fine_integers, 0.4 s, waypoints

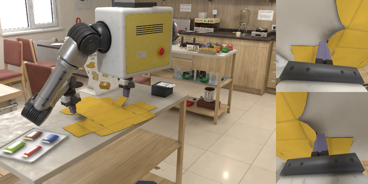R 393 -279 59, 0 13 -99, 1 -99 -13, 0. L 389 110 59, 1 -13 -99, 2 -99 13, 0. Base. Camera -936 857 665, 69 -65 -32, -68 -73 0
39293,-27893,5852,-30068,-175,35,0,38910,10963,5891,30125,260,66,0,0,0,0

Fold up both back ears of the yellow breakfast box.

39297,-29667,3118,-30020,-196,19,111,38862,12772,3201,30019,264,71,1,-3,-8,1
